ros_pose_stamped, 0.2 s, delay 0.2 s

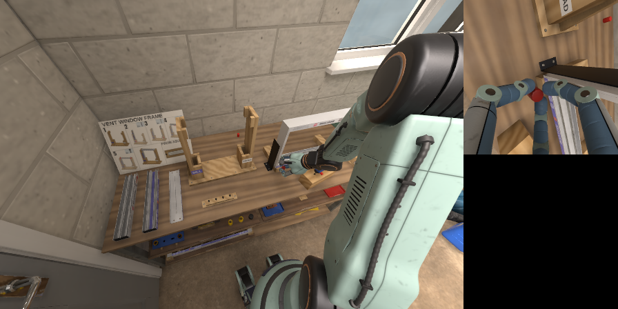R 395 -189 911, 54 14 -83, 64 -71 30, 14, tips 0 -17 146, 9 6 144, -14 9 146. Base. Camera 47 186 1509, 63 -21 -75, -31 -95 0
pose: {position: {x: 0.3953, y: -0.1890, z: 0.9113}, orientation: {x: 0.877, y: 0.381, z: 0.290, w: 0.045}}
gripper: {position: 0.0140}
thumb: {thumb_x: 0.0000, thumb_y: -0.0170, thumb_z: 0.1463}
index: {index_x: 0.0095, index_y: 0.0058, index_z: 0.1443}
middle: {middle_x: -0.0145, middle_y: 0.0086, middle_z: 0.1463}
base: {forward: 0.0000, left: 0.0000, turn_left: 0.000}

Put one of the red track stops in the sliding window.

pose: {position: {x: 0.4372, y: -0.2638, z: 0.9215}, orientation: {x: 0.857, y: 0.437, z: 0.273, w: 0.026}}
gripper: {position: 0.0006}
thumb: {thumb_x: 0.0000, thumb_y: -0.0134, thumb_z: 0.1447}
index: {index_x: 0.0087, index_y: 0.0050, index_z: 0.1438}
middle: {middle_x: -0.0102, middle_y: 0.0039, middle_z: 0.1440}
base: {forward: -0.0001, left: 0.0000, turn_left: 0.000}
